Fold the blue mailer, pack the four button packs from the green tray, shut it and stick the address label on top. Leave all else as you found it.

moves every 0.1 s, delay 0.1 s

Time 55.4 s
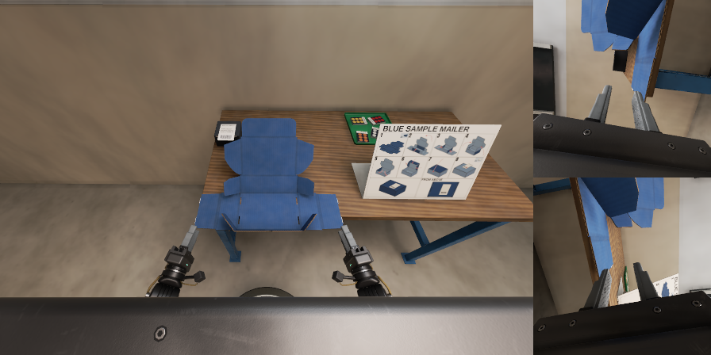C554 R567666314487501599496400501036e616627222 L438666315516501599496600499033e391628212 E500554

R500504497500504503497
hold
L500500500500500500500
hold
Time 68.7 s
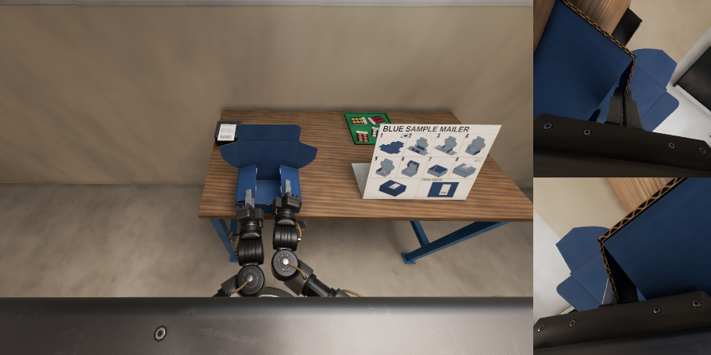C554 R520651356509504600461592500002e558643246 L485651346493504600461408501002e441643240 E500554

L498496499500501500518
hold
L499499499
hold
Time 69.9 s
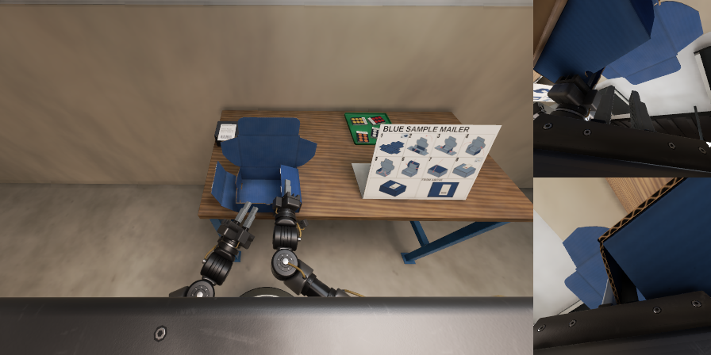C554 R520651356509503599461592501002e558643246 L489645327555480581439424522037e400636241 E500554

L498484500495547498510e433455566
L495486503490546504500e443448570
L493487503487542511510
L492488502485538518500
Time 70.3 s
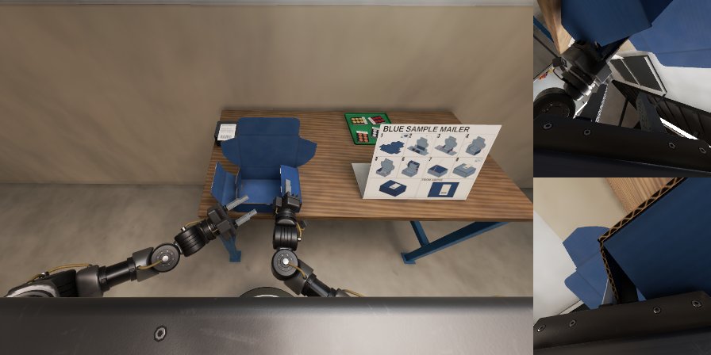C554 R520651356509504599461592500002e559643245 L488640327589485543461427556054e382623260 E500554

L491490504482533525509
L489493507481527531500
L488499512481520535505
L487504518481513540500
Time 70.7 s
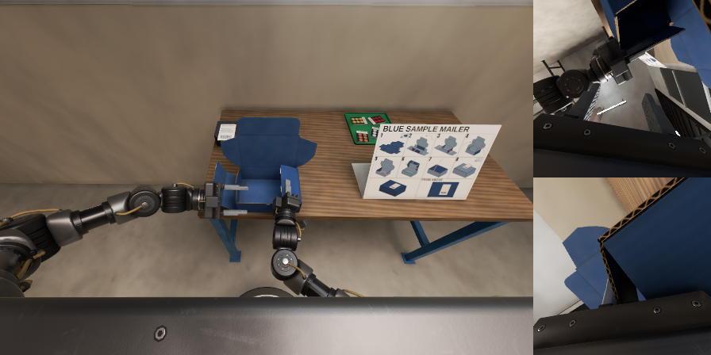C554 R520651356510503599461592501002e558643246 L484637329597523503511440579071e371602284 E500554

L488509524482505543503
L487513529485497546500
L486516534488489548500
L485516537491482549500e560456555
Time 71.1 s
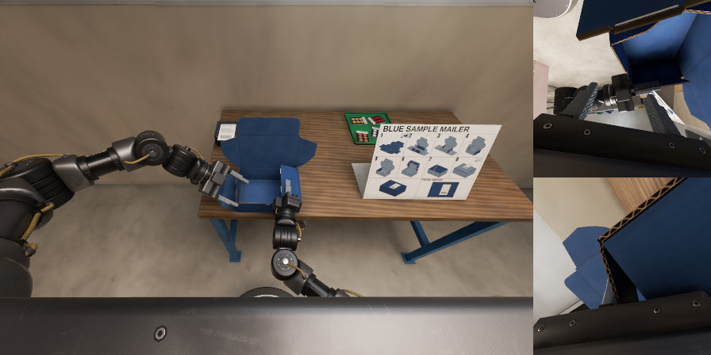C554 R520651356510503599461592501002e558643246 L479642340565576489538480590074e385579312 E500554

L486514536495477546504e568460549
L487511534499475542500e571458541
L488509529502475536500e568458532
L490505524504478529500e561460523
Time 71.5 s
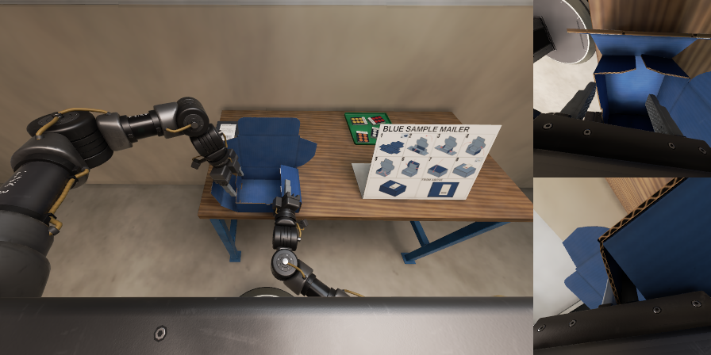C554 R520651356510503599461592501002e558643246 L473648353517598498513500599078e410564328 E500554

L493503516504485519500e545474514
L497500508503492510500e524488506
L498500502501498503500e508496502
hold
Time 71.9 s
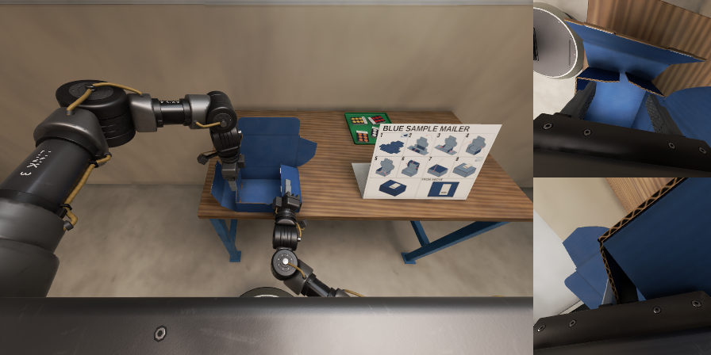C554 R520650356510504599461592500002e558643246 L471648357500600503499497600078e421557331 E500554

hold
L501510502501500500500
L501520504
L501523503
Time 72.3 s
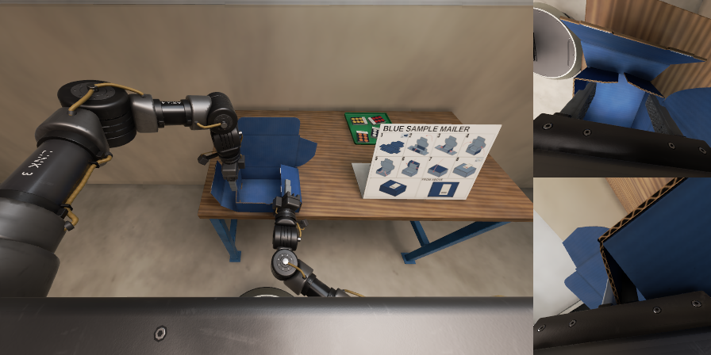C554 R520650356510503599461592501002e558643246 L472650357500600503499497600078e421557331 E500554

L501518502501500500494
L502512500500500500500
L504508498499501500487
L505505497497502500500
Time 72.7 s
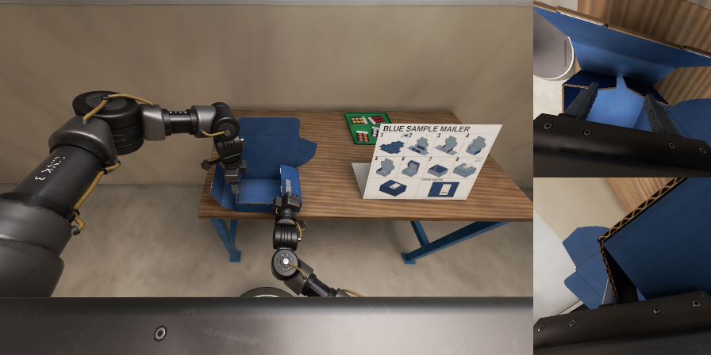C554 R520650356510504599461592500002e558643246 L472657358500600503499497600066e423562331 E500554

L505506497497502500500
R501497501
R502494501501499500518 L503506499498501499500
hold
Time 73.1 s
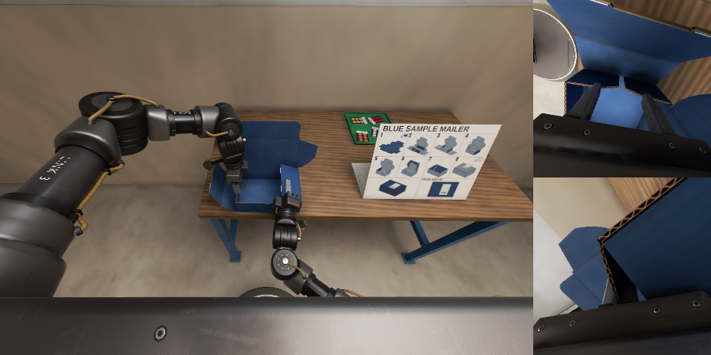C554 R520649356510504599461592501002e558643246 L473657358499600501501499600064e426563331 E500554

hold
L500505500
R500501498500500500500
R499500486
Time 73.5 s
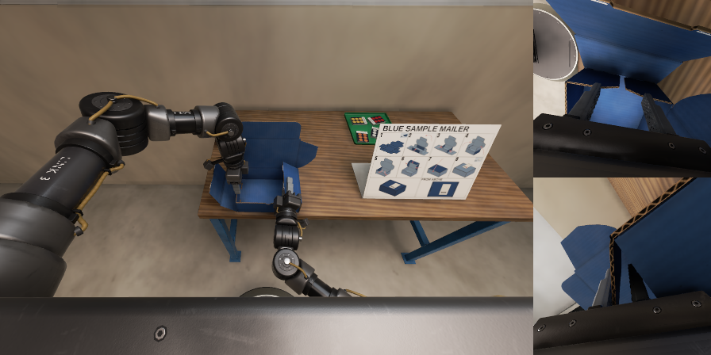C554 R521649356509503600461592501020e559643246 L474657357500600500501500600064e425563331 E500554

R497500470
R495499453
R497498445500499499504
R510495452498494493500e535498466
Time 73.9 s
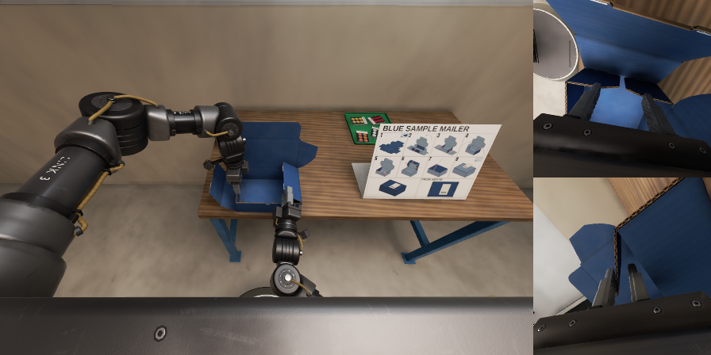C554 R519648340509503600461592500020e561643233 L474657357500600500501500600064e425563331 E500554

R527492466496488486511
R544489483495483480500
R553488494494479477507
R557487500493478475500
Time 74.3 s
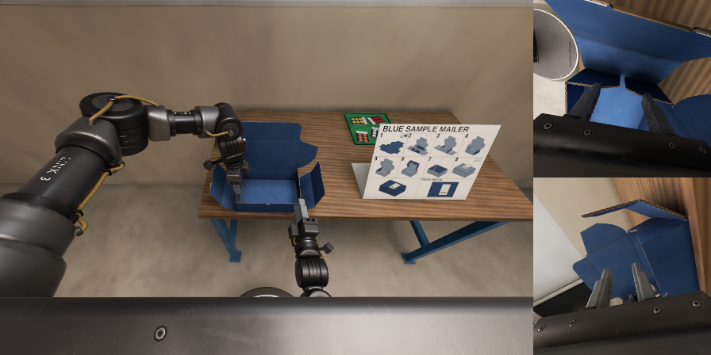C554 R533644330490510599485598488038e591639229 L473657358500600500502500600064e425563331 E500554

R556488502493477474506
R551493507493477474500
R544500513493477474505
R536508523492477474500
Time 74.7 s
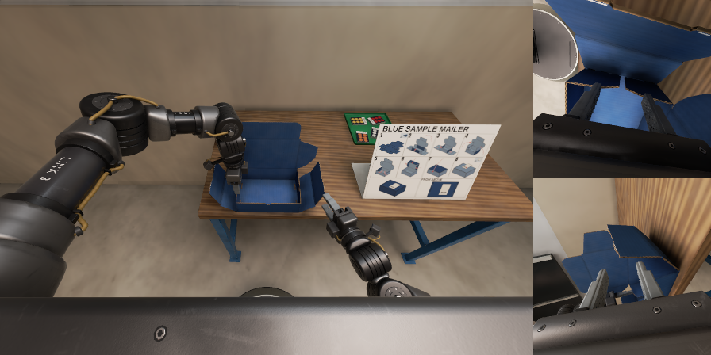C554 R551641331469525592520596480049e623624236 L473657358500600500502500600064e425563331 E500554

R528516532492476473505
R522523540492476473500
R517528545492477473504
R515530546491478474500
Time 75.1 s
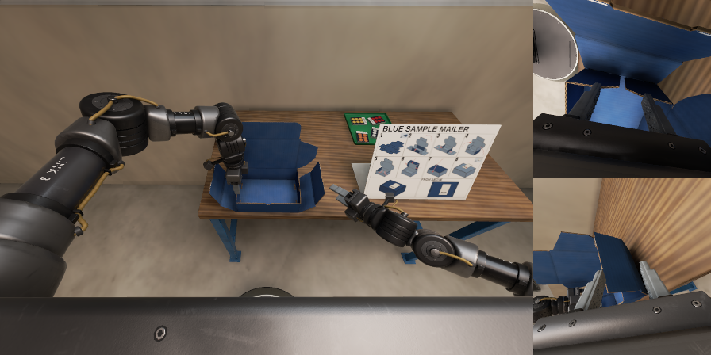C554 R562649346455550574562577485058e644597258 L473657357500600500502500600064e425563331 E500554

R514528545491478475500
R512523537492482480500
R508517527494486485500
R504510514497492491500
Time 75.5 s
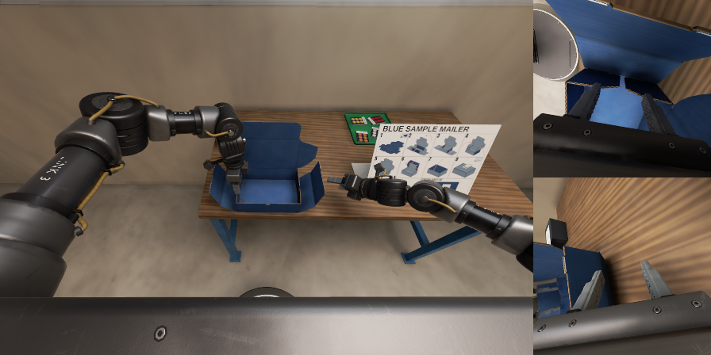C554 R567658361455569557583556497058e639593276 L474657357500600500502500600064e425563331 E500554

hold
hold
hold
hold
hold
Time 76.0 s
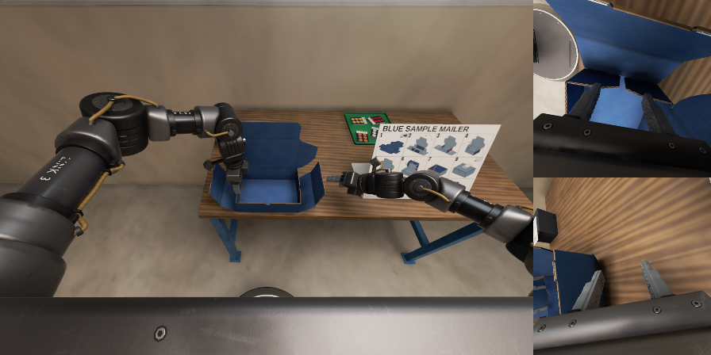C554 R568659362456571555585553499058e638593278 L474657357500600500502500600064e425563331 E500554

R499501502
hold
hold
R500501502
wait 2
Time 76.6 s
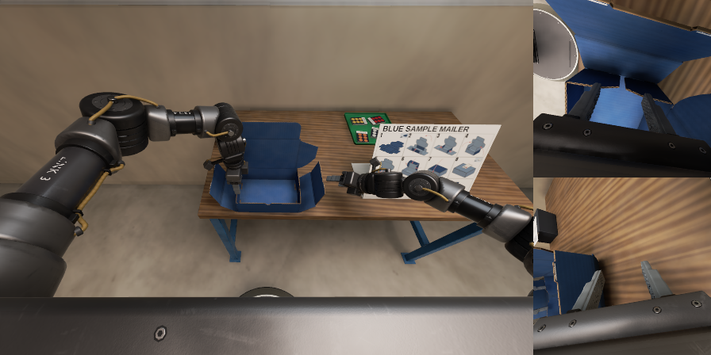C554 R568659362456571555585553499058e638593278 L474657357500600500502500600064e425563331 E500554

R487496500500500506522e499500502
R474491500500500513533
R461489500500500517500
R456489500500500517527
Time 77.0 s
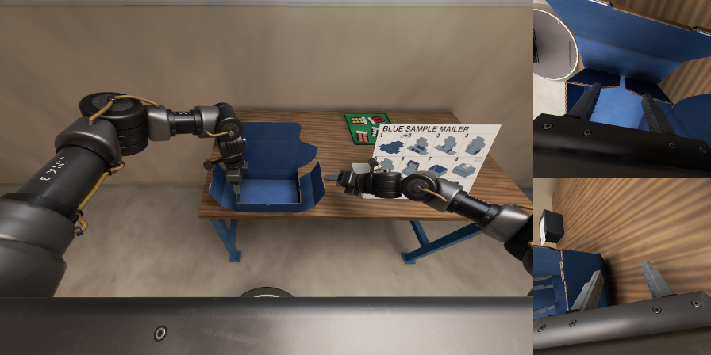C554 R561657362449566555579562499075e637595279 L473657357500600500502500600064e425563331 E500554

R453490501500500514500
R453492502500500509500
R454495502
R455497502500500502492
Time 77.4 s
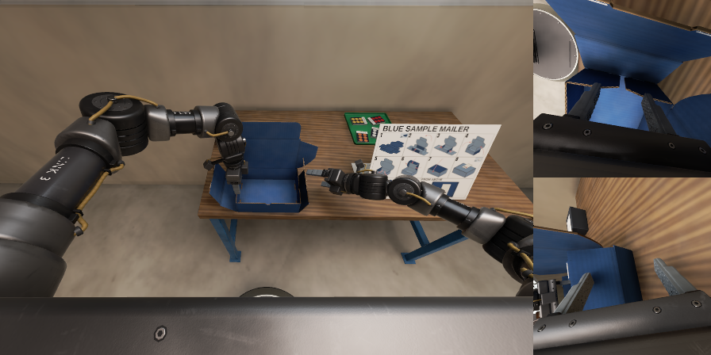C554 R546653362439557555568573499095e632600281 L473657357500600500502500600065e425563331 E500554

R458502501
R465507501500500500492
R478509501500500494492
R489508501500500488500
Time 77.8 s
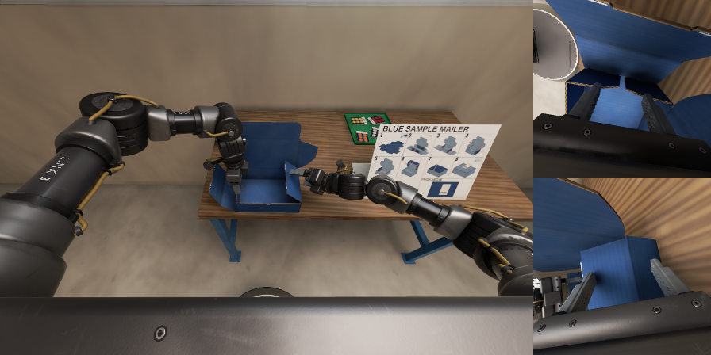C554 R530653363438556555567574499086e622607286 L474657357500600500502500600064e425563331 E500554

R496507501499500485492
R497507501499500485500
R497506501499499485492
R497506501500499485500
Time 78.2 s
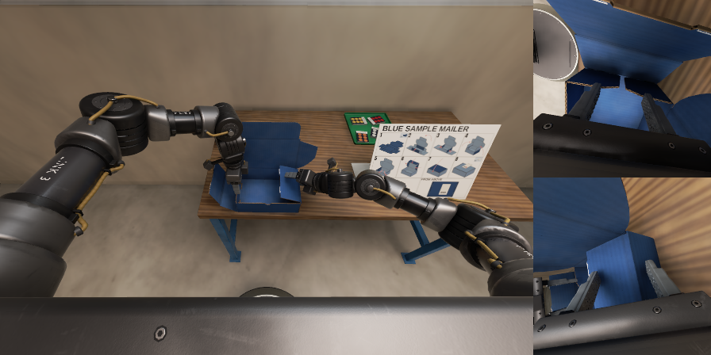C554 R527656363452568555580559498066e616605294 L473657357500600500501500600064e425563331 E500554

R497505501500499485494
R498506501499500484500
R498506501499500484496
R499507501499500484492
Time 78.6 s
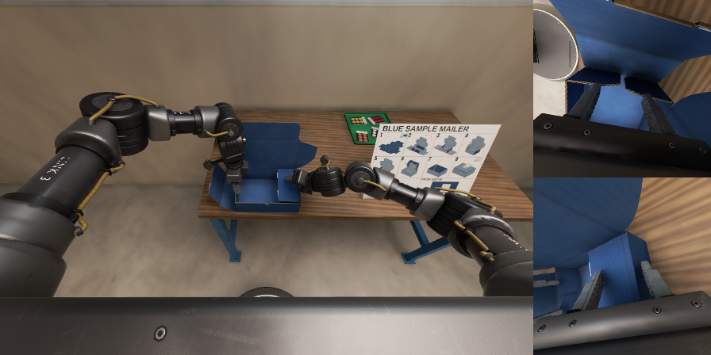C554 R527658363464576555590544498058e611604299 L473657358500600500501500600064e425563331 E500554

R499508501500499485500
R500509500499499485496
R501511500498500485500
R501512501497500485496
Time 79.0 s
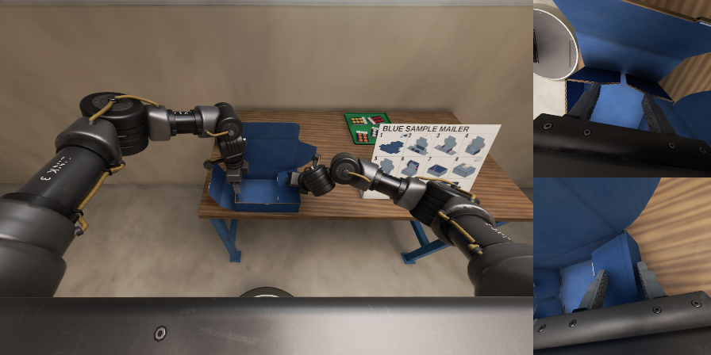C554 R527660363483582555598521498047e600603307 L473657358500600500502500600065e425563331 E500554

R502514501495500486500
R502517500492499487495
R503520499488499490496
R503522497486500493500e476491513 L500505500
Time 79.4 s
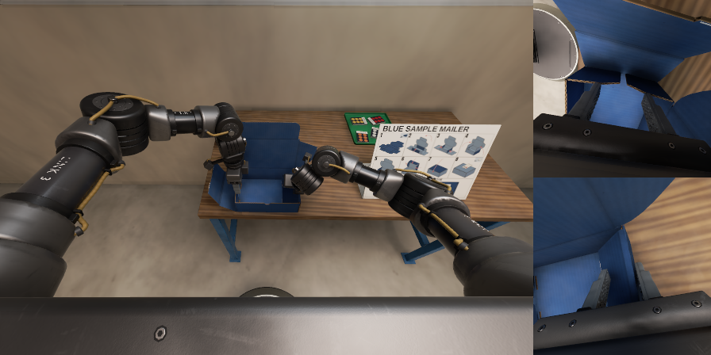C554 R528665363498587548600503498039e588602313 L474657358500600500502500600065e426563331 E500554

R503519498488500495497e483489512
R504512499491500497492e488489510
R505507499494500498500e495492506
R506503500497500500492e502492504
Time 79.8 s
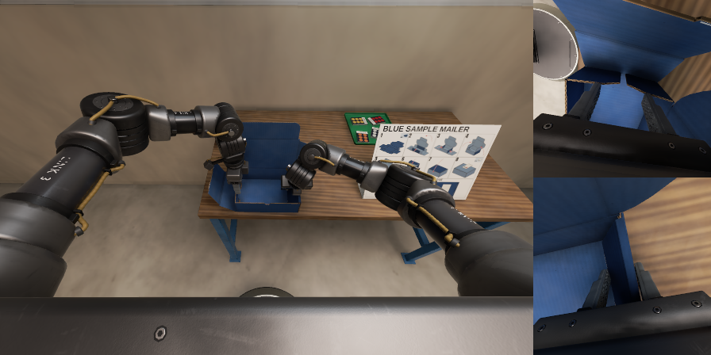C554 R529671362503594535600497498032e583598316 L474657358500600500502500600065e426563331 E500554

R508501501e505493503
R509501501499500499492e505493503
R509501501e502492504
R508501501500500498492e502492504
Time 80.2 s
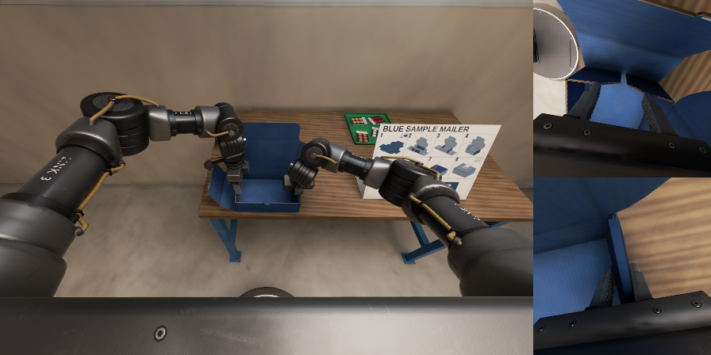C554 R530671361501594534600499499024e586596317 L474658358500600500502500600065e426563331 E500554

R506500501500500499500e504492504
R504500501500500501492e506494502
R503500501500500503500e510497499
R501500501500500504495
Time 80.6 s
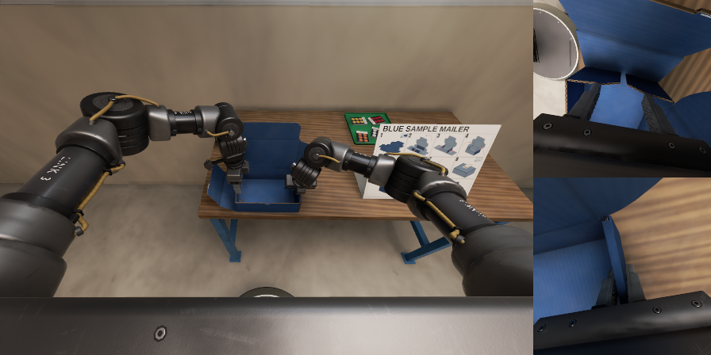C554 R532670361500594534600500498012e588594318 L474657357500600500502500600065e426563331 E500554

R501500501500500501500
R500500501500500498500
R500500501500500497500
R500500501500500499496
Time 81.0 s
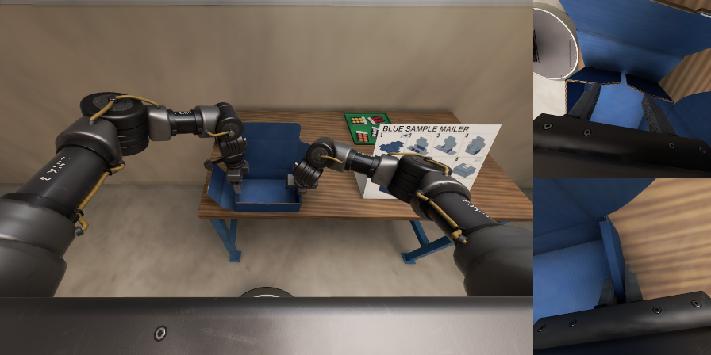C554 R532670361500594534600501498009e588593318 L474657357500600500502500600065e426563331 E500554

hold
hold
R500502501505500500509
R500504501509500500500
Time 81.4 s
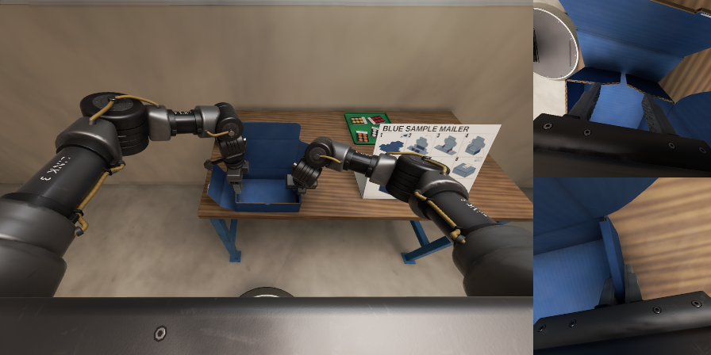C554 R532670361501594534600500498009e588593318 L474657357500600500502500600065e426563331 E500554

R500507501509500500500
R500511499
R499513499
R500514499500500500510
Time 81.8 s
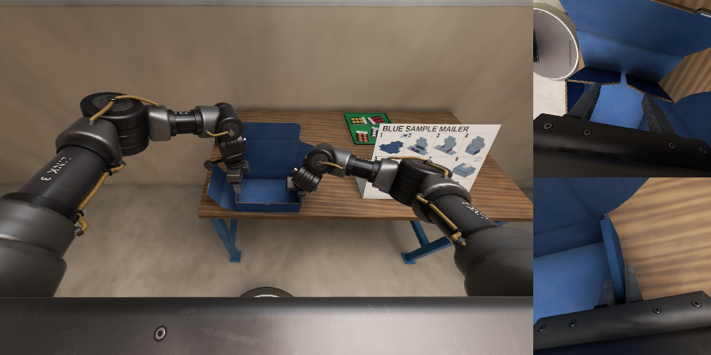C554 R532672362501591542600500498010e590595316 L474657358500600500502500600065e426563331 E500554

R500514500501500500504
R500514500
R500516501
R501518501
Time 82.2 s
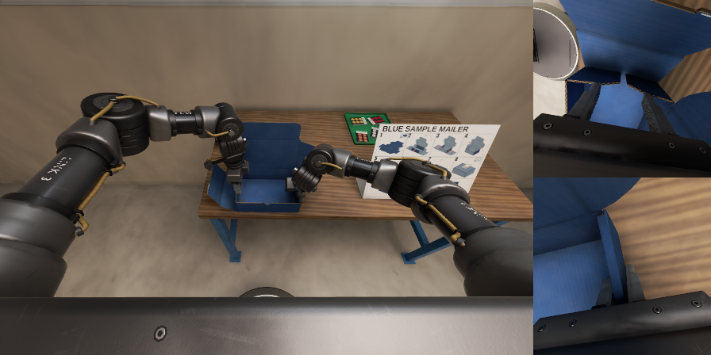C554 R532673362500592539600501498014e590595317 L474658358500600500502500600065e426563332 E500554

R501518502
R501517502
hold
hold
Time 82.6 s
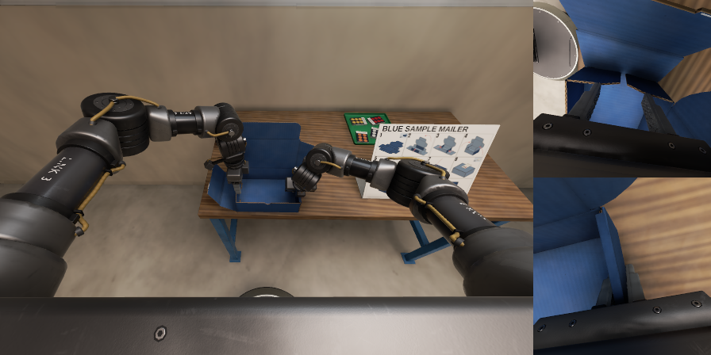C554 R532674362500593536600501498014e589596317 L474658358501600500502500600065e426563332 E500554

R500508502 L498491500
R499502501 L496477501501502501500
R499498501507500499500 L489464504506509500500
R499496501 L480462503511518500500
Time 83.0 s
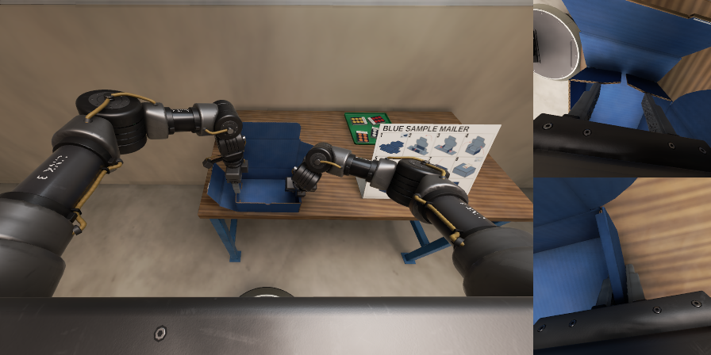C554 R532673360500593537600501498014e590595316 L473652357500600501504499600065e422558331 E500554

R499496500 L472466503515524500500
L468473504517528500497
L467479505518529500500e448481484
L466483505518529500500
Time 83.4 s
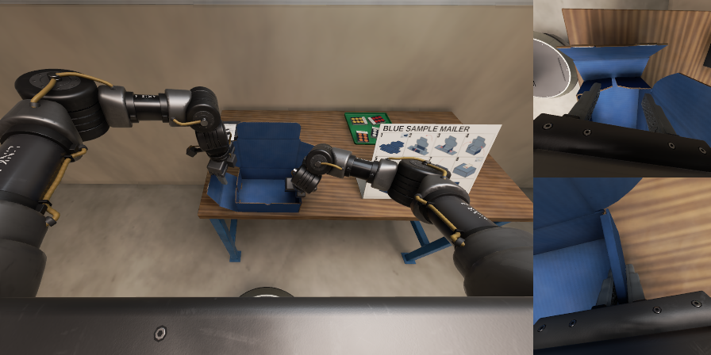C554 R532672361501591541600500498014e590595316 L463639359504598521536479591065e403549327 E500554

L465489503518529500500
L461497502518529500500
L458506501518529499500
L457513501518529499500
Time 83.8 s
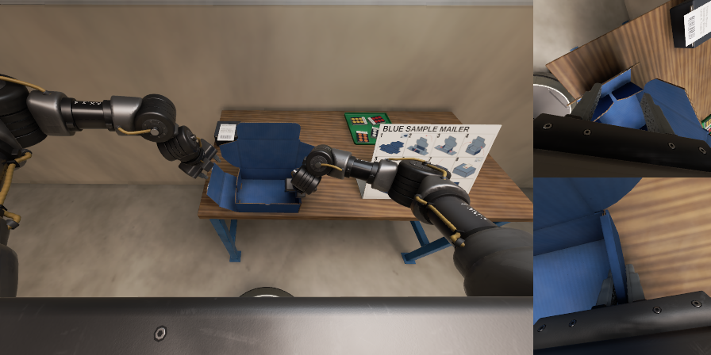C554 R531672361501591542600500498014e590596316 L450636360514591539563461567062e385549318 E500554

L462520502518529499500
L471527504519529500500
L489538507517526500500e482532473
L505546508515521500497e501533493
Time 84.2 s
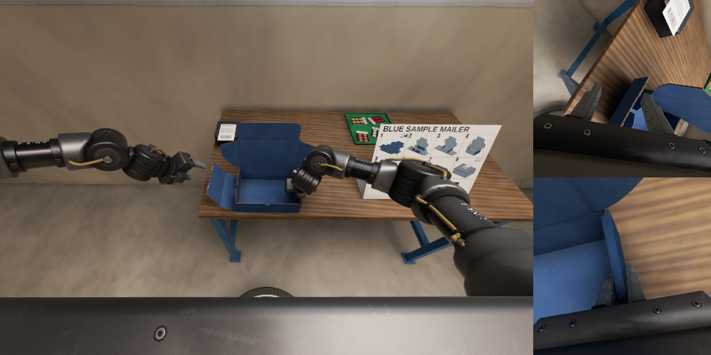C554 R532672361501591542600500498014e590596316 L435644361535578551583449522062e362563296 E500554

L515542508511516499500e511531504
L515533506507511500500e512528505
L510518504e508516504
L504508501501502500500e504507502
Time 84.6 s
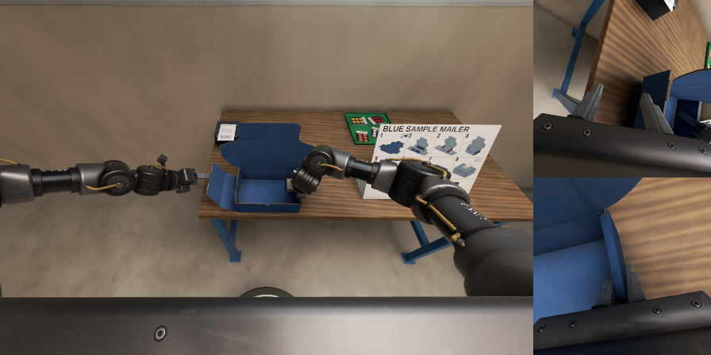C554 R532672360501591542600500498014e590596315 L439659364545572553585448499059e365572297 E500554

Le501501501
hold
hold
hold
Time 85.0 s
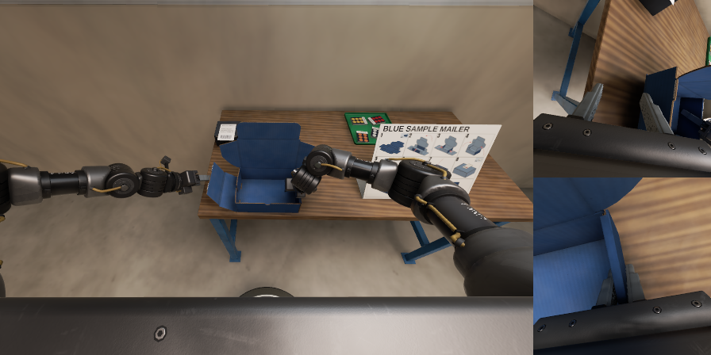C554 R532672361501591541600500498014e590595316 L439660364546571553585447498059e366572298 E500554

hold
L509494501500500493521
L518489501500500487532
L530486500500500483500
L540487499500500483530
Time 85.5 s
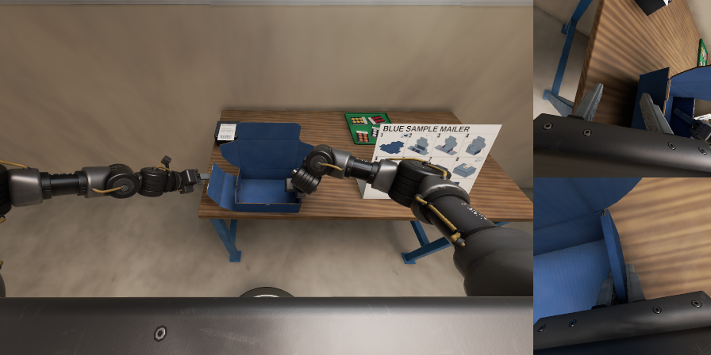C554 R532672361501591541600500498014e590595316 L444657364553566553579439498071e366574297 E500554

L547489498500500486500
L548491499500500491500e518511514
L546494499500500496500e522508518
L545496499500500498492e524508519
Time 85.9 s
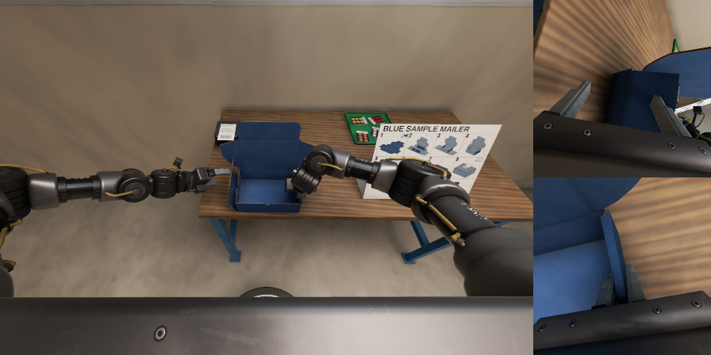C554 R532672361501591542600500498014e590595316 L461653364563557553568427498094e372579302 E500554

L541502498
L536507499500500500492
L523508499500500505492
L511507499500500511492
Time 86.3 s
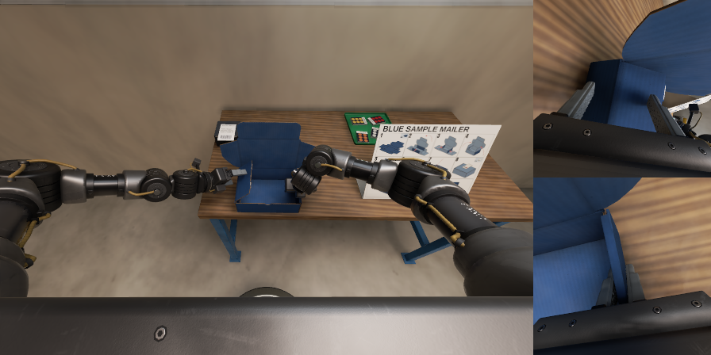C554 R532672361501591541600500498014e590596316 L476654363563556553567426498078e381584307 E500554

L503506500500501515492
L501507500500501516492
L501506500500500516492
L501506500501500516492
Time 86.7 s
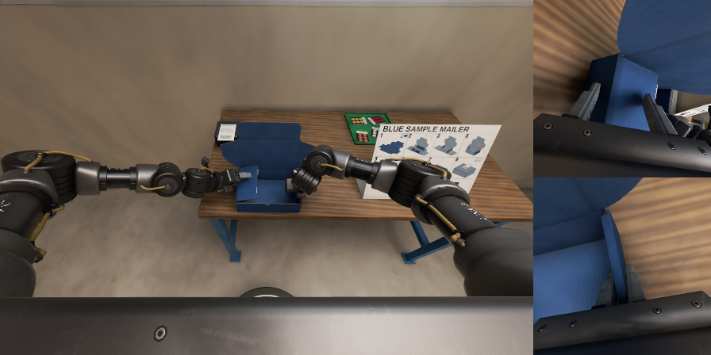C554 R532672361501591541600500498014e590596316 L478656363554566553578438498066e385581312 E500554

L501506500500500516500
L501505500500501516496e526487519
L500506500500500517500
L500506500500500516495
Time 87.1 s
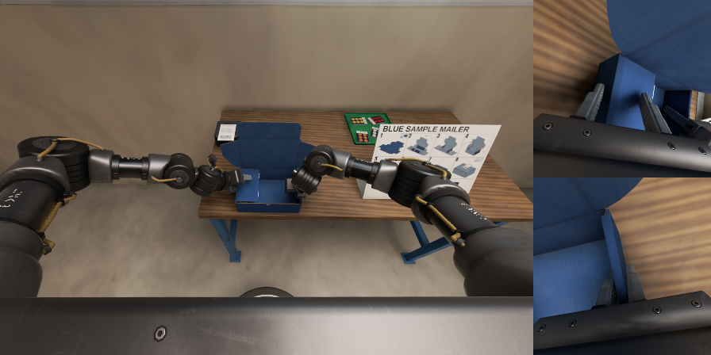C554 R532672361501591541600500498014e590596316 L478658363538575554590456498055e393577318 E500554

L499508500500500516500
L499509500500501516496
L498510500499500516500
L498511500498500515497
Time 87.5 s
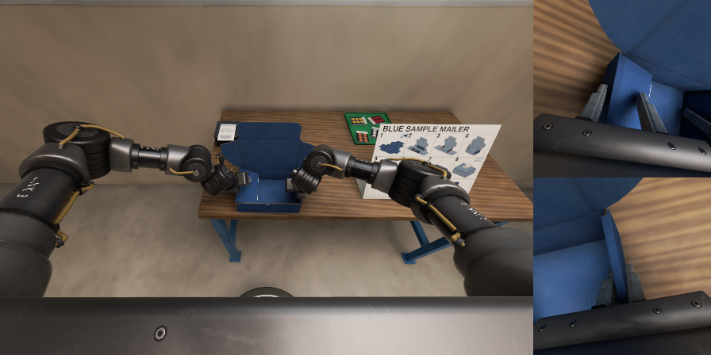C554 R532672361501591541600500498014e590596316 L478660363521581554597476497047e404574324 E500554

L497514499495500515500
L497518499492501513494
L496520498489501510500
L497521497487500507497
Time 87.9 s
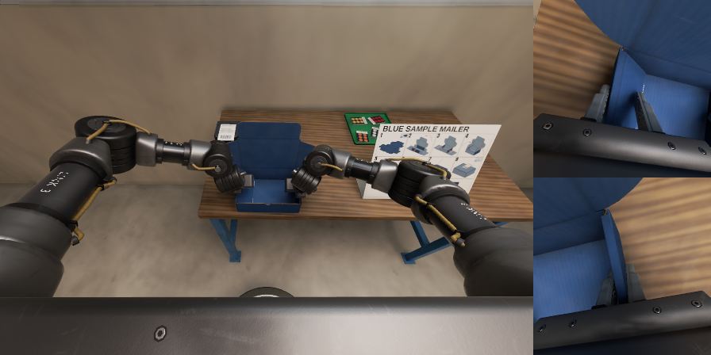C554 R532672361501591542600500498014e590596316 L477665363504587549600497497039e419574328 E500554

L497518497488500505500
R500501501 L497514498490500504492
L496509499494500502500
L495505500497500501492
